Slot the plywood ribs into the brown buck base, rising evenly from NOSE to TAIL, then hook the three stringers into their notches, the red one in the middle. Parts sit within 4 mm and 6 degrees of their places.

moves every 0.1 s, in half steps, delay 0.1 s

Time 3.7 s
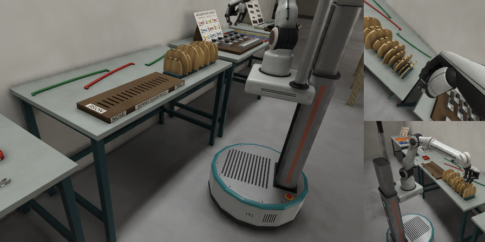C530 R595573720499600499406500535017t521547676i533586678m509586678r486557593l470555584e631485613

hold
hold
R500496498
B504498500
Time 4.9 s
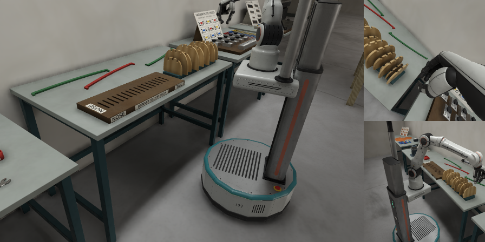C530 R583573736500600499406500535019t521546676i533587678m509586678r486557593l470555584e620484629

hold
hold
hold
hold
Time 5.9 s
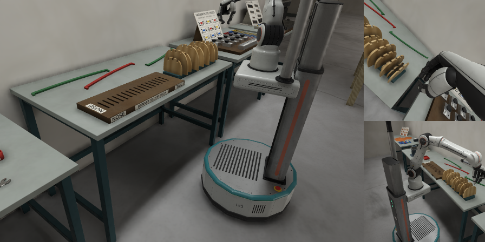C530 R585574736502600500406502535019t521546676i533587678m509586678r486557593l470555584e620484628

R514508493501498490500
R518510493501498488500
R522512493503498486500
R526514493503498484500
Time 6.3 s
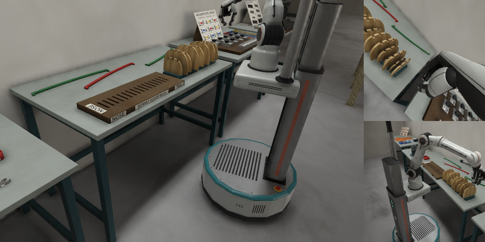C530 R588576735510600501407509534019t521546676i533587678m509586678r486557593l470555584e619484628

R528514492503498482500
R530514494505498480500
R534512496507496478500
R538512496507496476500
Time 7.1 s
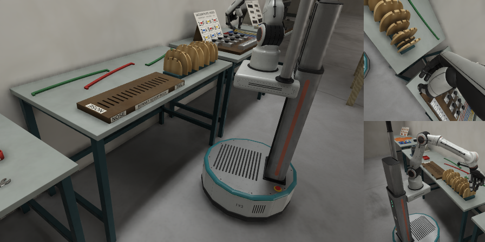C530 R606582735542590511412537532019t521546676i533587678m509586678r486557593l470555584e618482623

R542496506510492469500
R543492510514490469500
R541488510516486469500
R539482512516486469500
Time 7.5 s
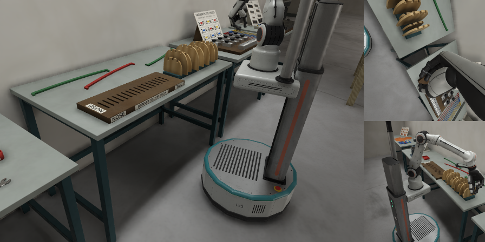C530 R617581737559577523420552530019t521546676i533587678m509586678r486557593l470555584e618481620

R535476516516484467500
R529472520518482467500
R521468521518480469500
R513464521518476469500
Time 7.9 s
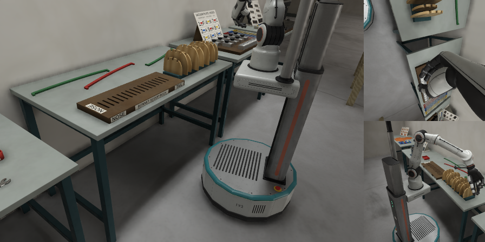C530 R625575743571557540431566528019t521546676i533587678m509586678r486557593l470555584e617480616

R505460524520474469500
R497458524520472471500
R487458523520470471500
R475456521520468471500
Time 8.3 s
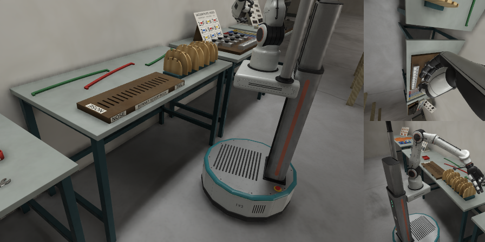C530 R626565750571533562441577526019t521546676i533587678m509586678r486557593l470555584e617479611

R465460518517466473500
R455460517517462475500
R447464511517460475500
R436468506515458475500
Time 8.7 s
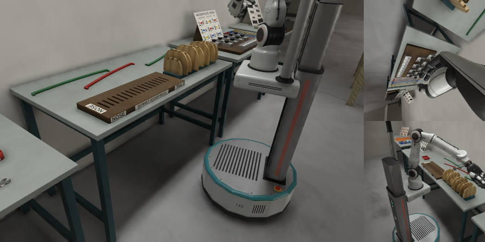C530 R617555755556510582451584523019t521546676i533587678m509586678r486557593l470555584e617478606

R430476498511458475500
R425484490509456475500
R417492483507454478500
R406498475505454482500
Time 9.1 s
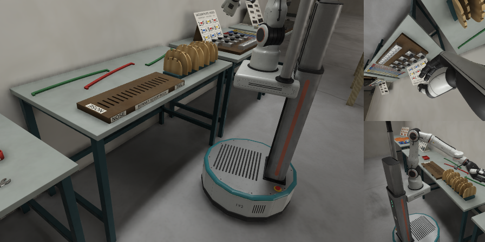C530 R599550755527495596461591516019t521546676i533587678m509586678r486557593l470555584e618477601

R392506468501452488500
R378516463494452498500
R376520463487460513500
R384520466481470521500
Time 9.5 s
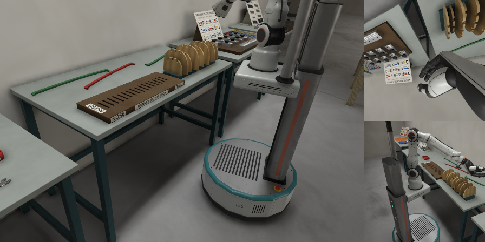C530 R573552748492495600462593502019t521546676i533587678m509586678r486557593l470555584e619477597

R396520468475476523500
R406520463471480522500
R416518461469484522500
R419520456467486520500
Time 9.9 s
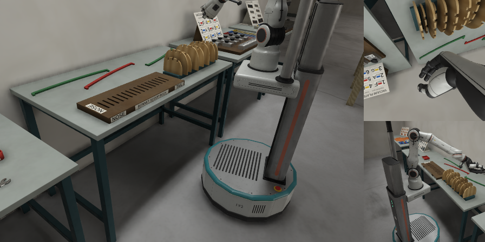C530 R549558740476511597449583478019t521546676i533587678m509586678r486557593l470555584e617477599

R423524452465486516500
R431522448465488514500
R439522445463492512500
R441524441461494510500
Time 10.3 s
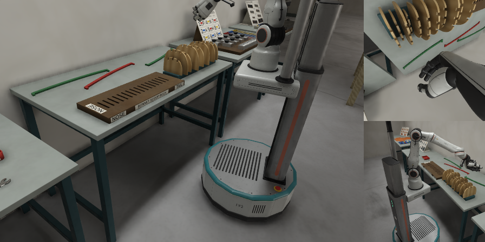C530 R533564728466533588443568453019t521546676i533587678m509586678r486557593l470555584e615477602

R447522441460494508500
R449522439460496506500
R455520438460498504500
R458518434460498502500
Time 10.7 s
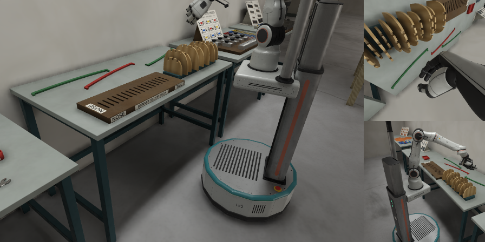C530 R521571713462555574443549434019t521546676i533587678m509586678r486557593l470555584e612478606

R464514436462500502500
R468512436462500500500
R472510437462500496500
R477508439464500494500
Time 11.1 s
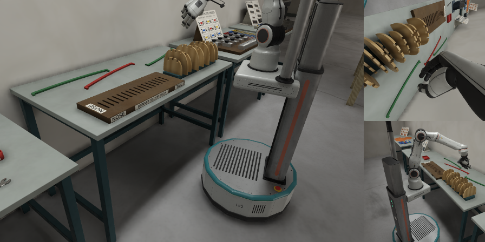C530 R514576698463574556443529423019t521546676i533587678m509586678r486557593l470555584e609479609

R481508441467502492500
R487504445469502492500
R489502447471500492500
R493502450471500490500
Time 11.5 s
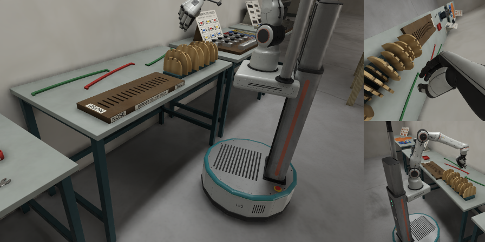C530 R511578683470588536444515418019t521546676i533587678m509586678r486557593l470555584e605480612

R495500454473502487500
R498500456477502487500
R498498460479502487500
R502498464481502487500
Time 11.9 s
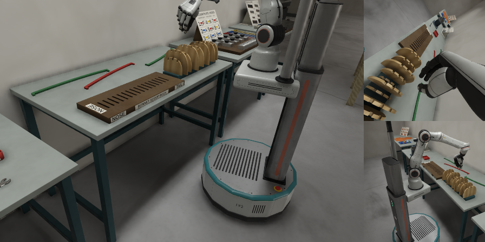C530 R511579672479596521445506417019t521546676i533587678m509586678r486557593l470555584e602481614

R502498468483500489500
R504496470485500489500
R505496474487502489500
R505498478487502491500
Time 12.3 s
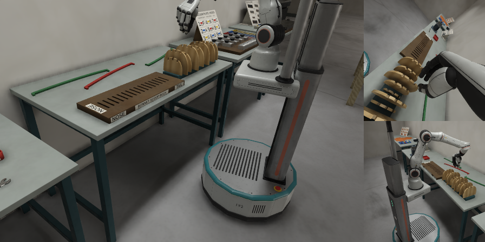C530 R512579665489599509445501417019t521546676i533587678m509586678r486557593l470555584e599482616

R505498480489500491500
R505498482491500490500
R505496484494500492500
R505496488494500494500
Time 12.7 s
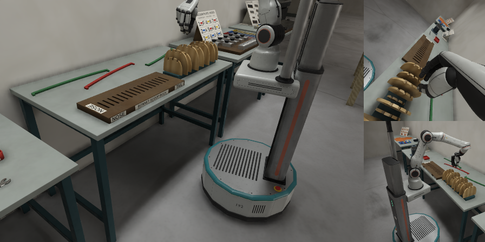C530 R513579660496600502444500417019t521546676i533587678m509586678r486557593l470555584e597483617

R506496492496500494500
R504498494
R504500494498500498500
hold
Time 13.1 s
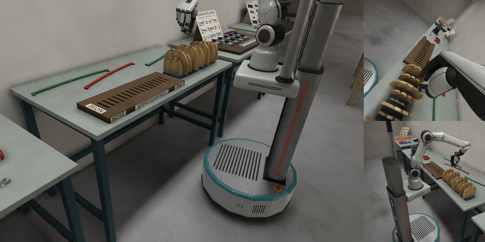C530 R514579658499600500444500417019t521546676i533587678m509586678r486557593l470555584e597484617

hold
hold
R502498500
hold
R504498500
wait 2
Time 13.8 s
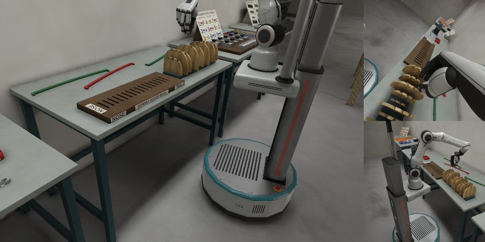C530 R514579658500600499444499417019t521546676i533587678m509586678r486557593l470555584e596484618

hold
R502520500
R502544500
R502554500
R500548498
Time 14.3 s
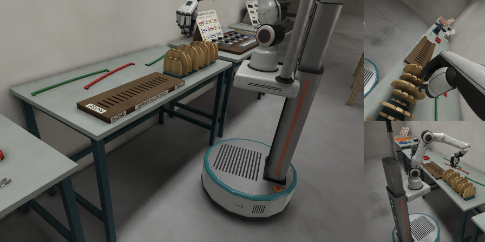C530 R514584658500600499444499417019t521546676i533587678m509586678r486557593l470555584e595484619

R502540498
R502528498
R502514500
hold
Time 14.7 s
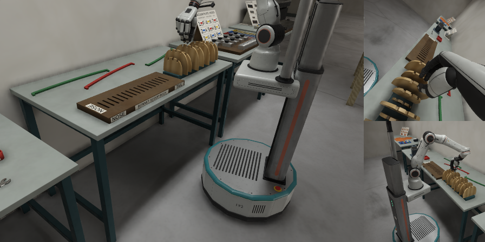C530 R514593658500600499444499417019t521546676i533587678m509586678r486557593l470555584e593486621

hold
R502498498
hold
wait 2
R500516504
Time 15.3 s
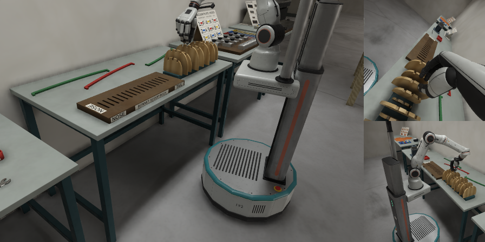C530 R514594658500600499444499417019t521546676i533587678m509586678r486557593l470555584e593486621

R498532508t500502500i500497500m500497500
R500534506502502500500t500505500i500494500m500495500
R502524502m500495500
R502512498t500504500i500494500m500495500
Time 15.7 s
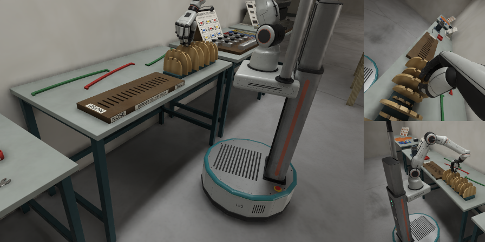C530 R514599660500600500444500417014t521548676i534584678m509584678r486557593l470555584e591488623

Rt500504500i500494500m500495500
Rt500504500i500494500m500495500
Rt500499500i500498499m500495500
Rt500505498i499497498m500498498
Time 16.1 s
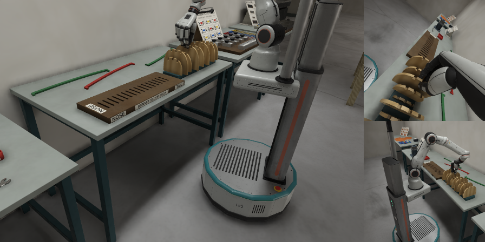C530 R514601659500600500443500417005t521551677i534578679m509578679r486557593l470555584e591488624

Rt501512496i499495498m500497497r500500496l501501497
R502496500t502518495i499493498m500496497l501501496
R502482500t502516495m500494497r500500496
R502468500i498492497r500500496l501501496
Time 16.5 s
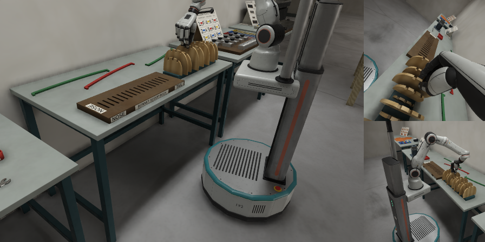C530 R514601659500600500444500417003t521553676i534577678m509577678r486557590l470556582e591488624

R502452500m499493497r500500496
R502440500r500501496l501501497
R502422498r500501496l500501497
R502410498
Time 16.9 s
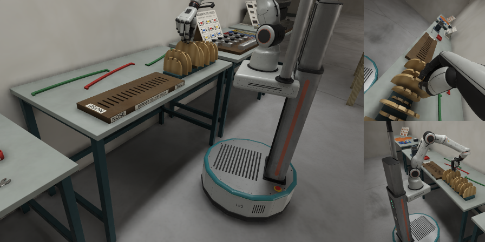C530 R514589660500600500444500417002t522553676i534577678m509577678r486557585l470557577e595485619

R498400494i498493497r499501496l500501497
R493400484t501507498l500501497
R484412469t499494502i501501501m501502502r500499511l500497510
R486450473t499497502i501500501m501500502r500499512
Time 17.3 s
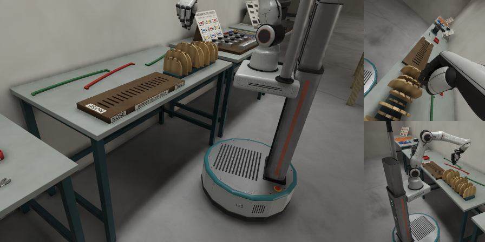C530 R513570658499600501444500417000t522560674i533573677m508573676r486558582l470558574e598483615

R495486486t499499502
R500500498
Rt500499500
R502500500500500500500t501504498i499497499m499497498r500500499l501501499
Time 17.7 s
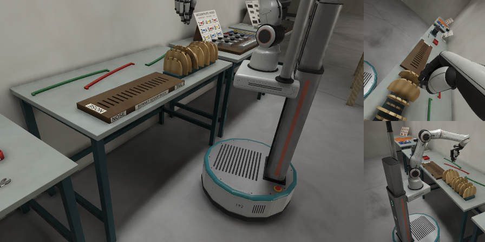C530 R511564655500600500444500417000t521557677i534574678m509574678r486557593l469555585e599482613

R500512494504500498500t501502499i499499500m500499499
R495528488508500494500t500496500i500506500m500506500r499500500
R489544483514500491500t500490501i500512502m500512501r500500501
R485556481517500489500t500489501i501513501m500512501l500500501
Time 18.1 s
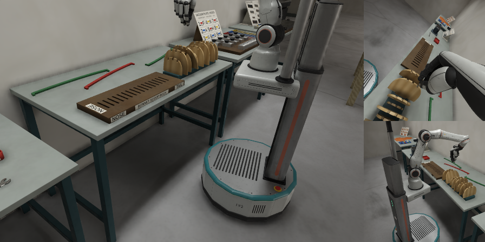C530 R511567654502600503444504417000t521557676i533574678m509574677r486557593l470556584e598482613

R483566477519500487500i500508500
R483572475521500487500
R485568475521500489500
R487558479520500491500
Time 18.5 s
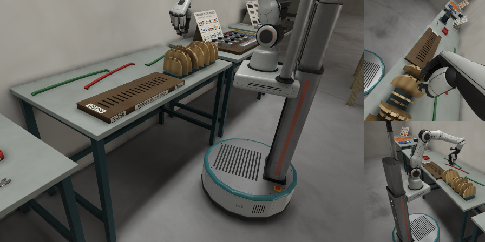C530 R507582650513598517445521419018t521547677i534586678m509586678r486557594l470556585e594483611

R489542485514500493500
R493528488510500497500
R498516492506500500500
R502506496
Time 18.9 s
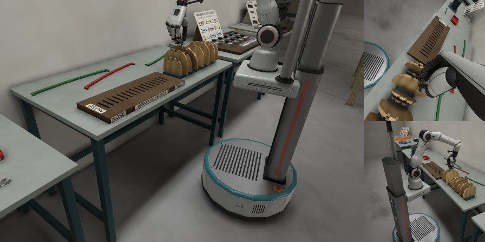C530 R505592647520594527446534423018t521546677i533586678m509586678r486557594l470556585e590484610

hold
hold
R502498500500500500500
hold
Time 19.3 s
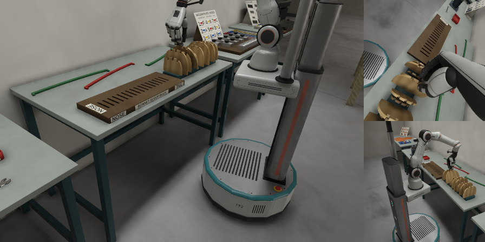C530 R505593646519594528446534423018t521546677i533586678m509586678r486557594l470556585e590484609

hold
R504514502
R506530506502498500500t500504500i500497500m500496500
R506534508t500507500i500495500m500494500
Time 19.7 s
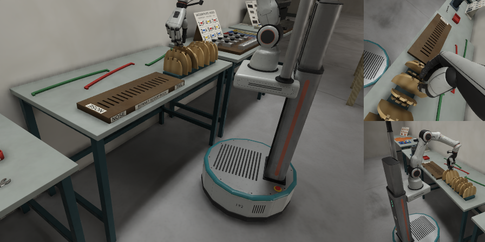C530 R505595647520594528447535423018t521546677i533586678m509586678r486557594l470556585e589484610

R506522506500500500500i500495500m500494500
R506510504t500506500i500495500m500494500
Rt500505500i500495500m500494500
Rt500500499i500494500m500499499
